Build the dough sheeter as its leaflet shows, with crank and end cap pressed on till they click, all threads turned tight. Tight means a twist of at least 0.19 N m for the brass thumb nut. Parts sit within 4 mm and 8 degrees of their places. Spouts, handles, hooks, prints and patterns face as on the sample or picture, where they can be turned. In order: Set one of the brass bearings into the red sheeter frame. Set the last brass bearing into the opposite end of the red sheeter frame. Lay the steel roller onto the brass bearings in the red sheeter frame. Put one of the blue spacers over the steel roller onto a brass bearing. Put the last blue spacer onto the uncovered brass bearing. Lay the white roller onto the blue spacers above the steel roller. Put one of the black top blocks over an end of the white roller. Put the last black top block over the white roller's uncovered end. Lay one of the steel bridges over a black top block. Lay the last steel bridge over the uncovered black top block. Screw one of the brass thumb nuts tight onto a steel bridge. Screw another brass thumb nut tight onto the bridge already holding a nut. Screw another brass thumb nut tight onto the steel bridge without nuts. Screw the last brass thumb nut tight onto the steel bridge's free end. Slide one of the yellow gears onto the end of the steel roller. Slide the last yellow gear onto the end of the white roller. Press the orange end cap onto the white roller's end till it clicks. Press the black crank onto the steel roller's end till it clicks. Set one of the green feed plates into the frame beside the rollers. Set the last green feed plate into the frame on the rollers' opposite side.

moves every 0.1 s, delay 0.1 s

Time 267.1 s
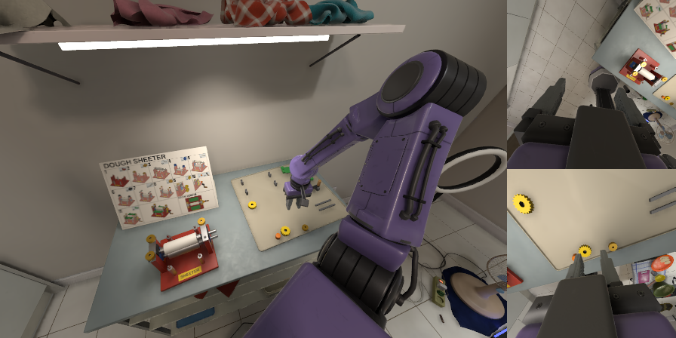C542 R543649354499600500598501519033e563522316 L360564271500600500574500568094e411518205 E458542

R536510483500486498500e494496498
R525522487500490499500e493507512
R518535491500493500500e493518526
R511541494500496500500e493525533
R506538497e494526531
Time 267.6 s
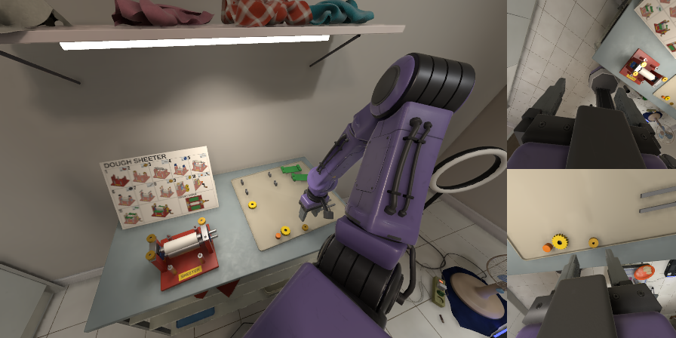C542 R556657348499600500593501537051e561522318 L360564271500600500574500568094e411518205 E458542

R502528499500499499500e495520523
R501518499e496514515
R500508500
hold
hold
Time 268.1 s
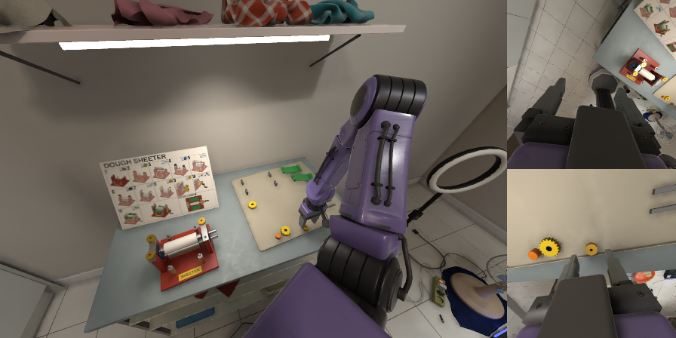C542 R558668347500600500592500538051e559531328 L360564271500600500574500568094e411518205 E458542

hold
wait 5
R500504500
R500508499
R500514499
R500518500
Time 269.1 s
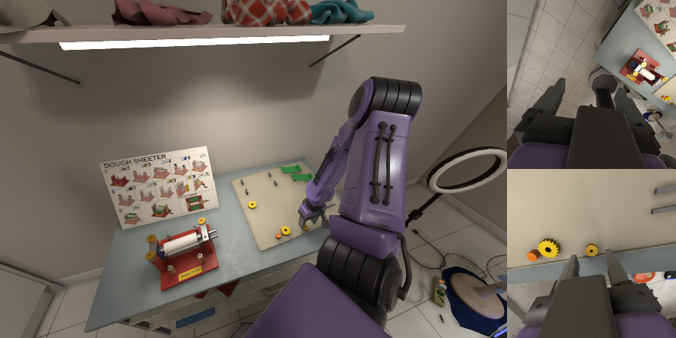C542 R558670347500600500592500538051e559533329 L360564271500600500574500568094e411518205 E458542

R500518500
R500515500
R500511499
R500508500
hold
